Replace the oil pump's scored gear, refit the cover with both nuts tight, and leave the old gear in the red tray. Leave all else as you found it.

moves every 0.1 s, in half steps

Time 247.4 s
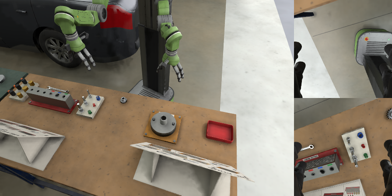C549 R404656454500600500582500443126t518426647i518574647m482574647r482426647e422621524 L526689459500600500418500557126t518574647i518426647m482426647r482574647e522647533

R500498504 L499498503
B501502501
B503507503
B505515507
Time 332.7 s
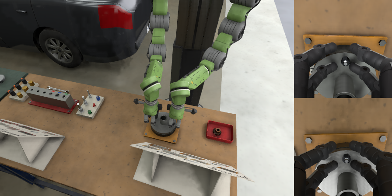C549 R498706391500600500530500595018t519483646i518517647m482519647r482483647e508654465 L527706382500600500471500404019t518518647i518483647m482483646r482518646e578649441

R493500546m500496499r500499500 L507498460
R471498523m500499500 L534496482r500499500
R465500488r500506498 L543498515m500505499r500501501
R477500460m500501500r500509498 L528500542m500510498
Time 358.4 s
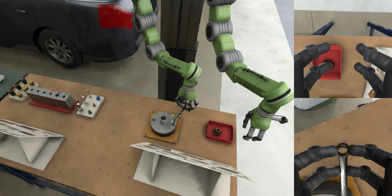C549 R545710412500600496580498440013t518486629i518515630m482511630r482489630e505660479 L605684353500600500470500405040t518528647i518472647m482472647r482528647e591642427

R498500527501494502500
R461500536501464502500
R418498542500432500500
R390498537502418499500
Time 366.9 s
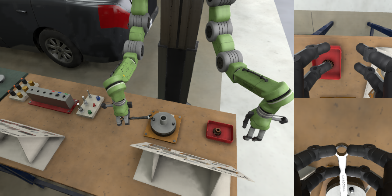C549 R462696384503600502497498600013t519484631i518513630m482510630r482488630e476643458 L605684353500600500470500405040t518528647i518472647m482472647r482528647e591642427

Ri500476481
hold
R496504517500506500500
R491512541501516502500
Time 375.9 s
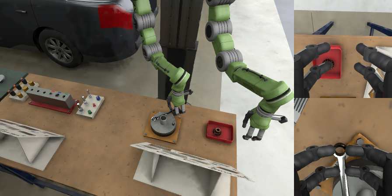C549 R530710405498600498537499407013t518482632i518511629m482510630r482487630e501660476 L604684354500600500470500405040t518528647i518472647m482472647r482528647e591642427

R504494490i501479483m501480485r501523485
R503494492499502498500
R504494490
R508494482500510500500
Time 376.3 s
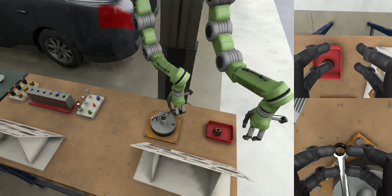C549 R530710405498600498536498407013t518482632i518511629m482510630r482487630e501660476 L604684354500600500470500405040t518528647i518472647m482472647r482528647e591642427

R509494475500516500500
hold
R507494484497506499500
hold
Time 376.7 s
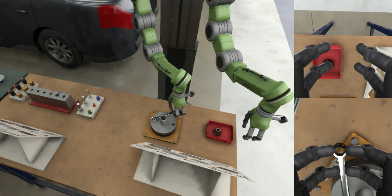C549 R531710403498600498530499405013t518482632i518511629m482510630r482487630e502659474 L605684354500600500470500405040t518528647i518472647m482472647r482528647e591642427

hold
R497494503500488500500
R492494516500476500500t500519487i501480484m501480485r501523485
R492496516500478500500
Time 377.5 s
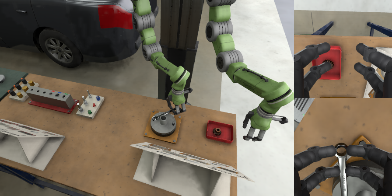C549 R531710407499600497543498410013t518484631i518513629m482510630r482488630e500661479 L605684353500600500470500405040t518528647i518472647m482472647r482528647e591642427

R515496515
R511482511
R502464506
R499448503
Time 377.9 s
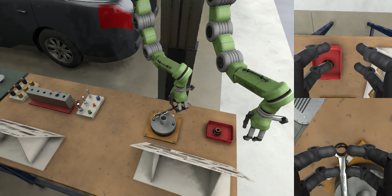C549 R533706409499600497543498410013t518484631i518513629m482510630r482488630e501660479 L605684353500600500470500405040t518528647i518472647m482472647r482528647e591642427

R497442503
R497446503
R493454503
R467454505500502500500
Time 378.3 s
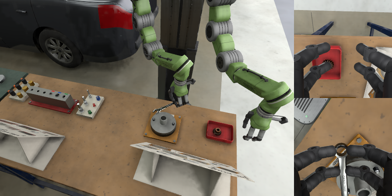C549 R532696409499600497543498410013t518484631i518513629m482511630r482488630e501657478 L605684353500600500470500405040t518528647i518472647m482472647r482528647e591642427

R439454510500506500500
R412468512501508502500
R394488516503510501500
R386498517503512501500
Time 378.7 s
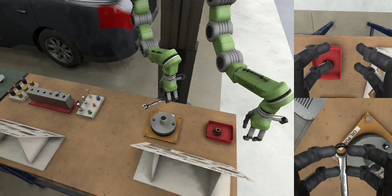C549 R516689411499600497538498408013t518484631i518513629m482511630r482488630e495656482 L605684353500600500470500405040t518528647i518472647m482472647r482528647e591642427

R388500516501512502500
R388500518501512502500
R388500518501512502500
R388500516501510502500
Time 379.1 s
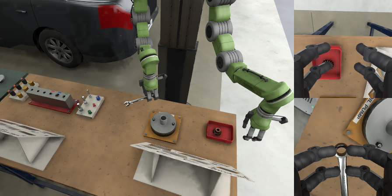C549 R493689415500600498530498405013t518484631i518513629m482511630r482488630e488656487 L605684353500600500470500405040t518528647i518472647m482472647r482528647e591642427

R386502517499510503500
R386502517499512503500
R387500519501512502500
R387498519501512502500i501477483m501479484r501522486
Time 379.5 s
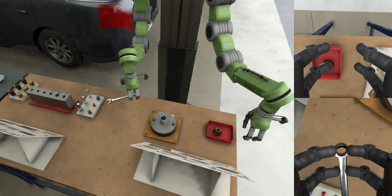C549 R469689417500600497522498403013t518484631i518513629m482511630r482488630e484656489 L605684353500600500470500405040t518528647i518472647m482472647r482528647e591642427

R387500520502512504500
R388500522502512504500
R390500526501512502500
R390498532499514503500
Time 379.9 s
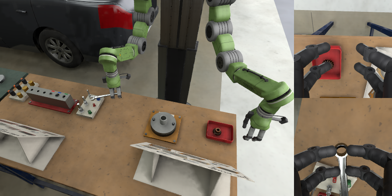C549 R446689422499600498514498401013t518484631i518513629m482511630r482488630e478655488 L605684353500600500470500405040t518528647i518472647m482472647r482528647e591642427

R390498537499514503500
R394500542501514502500
R395500545501514502500
R397498544501516502500
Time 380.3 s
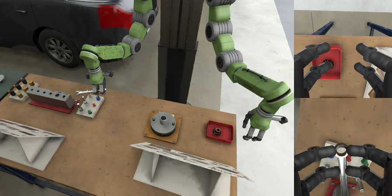C549 R424689430499600498504498400013t518484631i518513629m482511630r482488629e470654487 L605684353500600500470500405040t518528647i518472647m482472647r482528647e591642427

R397498544501516502500
R398498546501516502500
R396498547499514503500
R398498546499514503500
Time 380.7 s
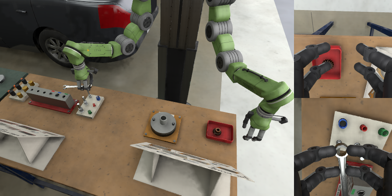C549 R402689439499600498492498400013t518484630i518513629m482511630r482488629e460652486 L605684353500600500470500405040t518528647i518472647m482472647r482528647e591642427

R398498546501516502500
R398498546502516504500
R398498546500516504500
R399498544499516503500
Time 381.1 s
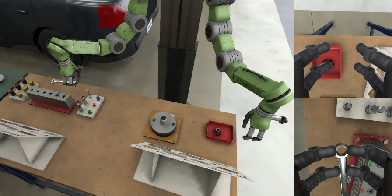C549 R381690448498600499481499402013t518484630i518513629m482511630r482488629e446648485 L604684353500600500470500405040t518528647i518472647m482472647r482528647e591642427

R399498544499514503500
R400502546501514502500
R405514543501514502500m500478483r500522487
R430548531500512504500
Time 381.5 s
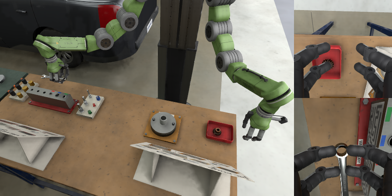C549 R360691457499600499471499404013t518484630i518513630m482511630r482488629e431640486 L604684353500600500470500405040t518528647i518472647m482472647r482528647e591642427

R458580519
R484598509
R496594502499502503500
R504576498
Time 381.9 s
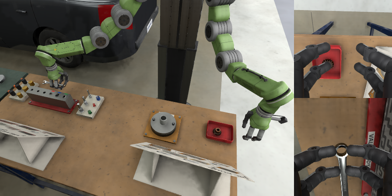C549 R354710460499600500468499405013t518484630i518513630m482511631r482488629e427639486 L604684354500600500470500405040t518528647i518472647m482472647r482528647e591642427

R504552498
R504534500
R504522500
R503518501499500503500
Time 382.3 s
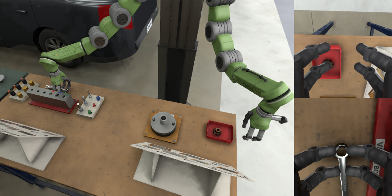C549 R354719460498600499468499405013t518484630i518513630m482511631r482488629e426638486 L604684353500600500470500405040t518528647i518472647m482472647r482528647e591642427

R502516499
Re497480497
R503500501
Re499488498 Le499502498
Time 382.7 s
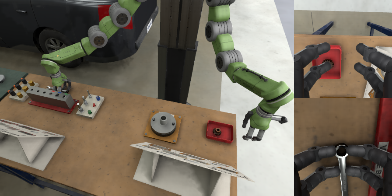C549 R354721460498600499468498405013t518484630i518513630m482511630r482488629e425637486 L604684353500600500470500405040t518528647i518472647m482472647r482528647e591642427

hold
hold
R503498501
Rt501512492i500482488m500482487r500517491
Rt500504498i500493497m500493497r500506498
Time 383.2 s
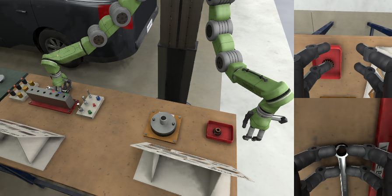C549 R354721460497600499468498405013t518484630i518513630m482511631r482488629e425636486 L604684354500600500470500405040t518528647i518472647m482472647r482528647e591642427

Rt500499500i500500501m500501500r500501500
Rt500498500i500501500r500499500
Rt500498500i500502500m500502500r500498500
Rt500498500i500502500m500503500r500497500
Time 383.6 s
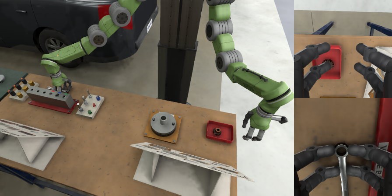C549 R354721460497600499468498405017t518482631i518515630m482512631r482487630e425636486 L604684354500600500470500405040t518528647i518472647m482472647r482528647e591642427

Rt500495500i500506500m500507500r500493500
Rt500492499i500509500m500511499r500490500
Rt500495500m500510500
Rt500499500
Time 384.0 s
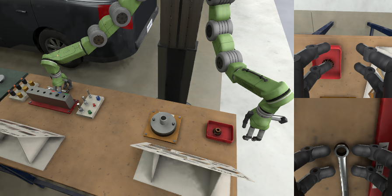C549 R354721460497600499468498405031t518475630i518521630m482521630r482479630e425636486 L604684353500600500470500405040t518528647i518472647m482472647r482528647e591642427

Rr500498501
Ri500502501m500501500
R503496501i500502501
R503488501501500497500
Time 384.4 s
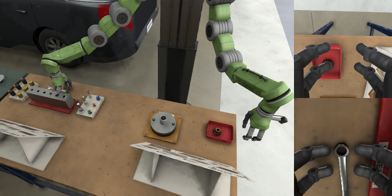C549 R354721460498600499468498405032t518476631i518524631m482524631r482476631e425636486 L604684354500600500470500405040t518528647i518472647m482472647r482528647e591642427

R501474502502500495500
R501454502i500499500
R501438502i500499500
R505426502
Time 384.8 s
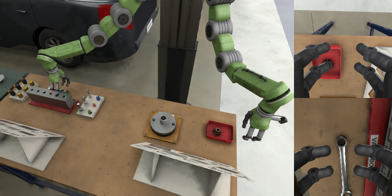C549 R353711460499600500468500405032t518476631i518524631m482524631r482477631e425636486 L604684353500600500470500405040t518528647i518472647m482472647r482528647e591642427

R503420503
R503434501
R503454501
R503476501
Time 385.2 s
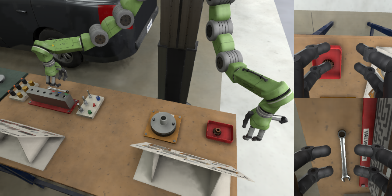C549 R354699460499600500468500405032t518476631i518524631m482524631r482477631e427636486 L604684354500600500470500405040t518528647i518472647m482472647r482528647e591642427

hold
hold
hold
hold
R505498502
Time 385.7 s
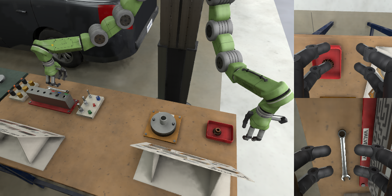C549 R354699460500600500468500405032t518476631i518524631m482524631r482477631e426635486 L604684354500600500470500405040t518528647i518472647m482472647r482528647e591642427

R507496501
hold
hold
R501498502
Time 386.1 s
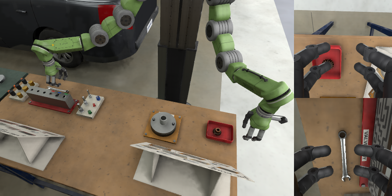C549 R354698460500600500468500405032t518476631i518524631m482524631r482477631e427636486 L604684353500600500470500405040t518528647i518472647m482472647r482528647e591642427

hold
hold
hold
hold
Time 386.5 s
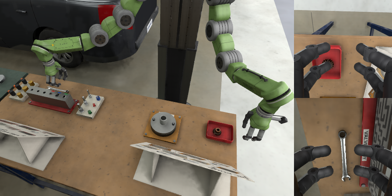C549 R354698460500600500468500405032t518476631i518524631m482524631r482477631e427636486 L604684354500600500470500405040t518528647i518472647m482472647r482528647e591642427

hold
hold
hold
hold
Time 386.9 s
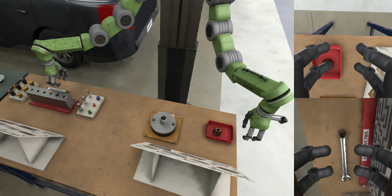C549 R354698460500600500468500405032t518476631i518524631m482524631r482477631e427636486 L604684354500600500470500405040t518528647i518472647m482472647r482528647e591642427

done
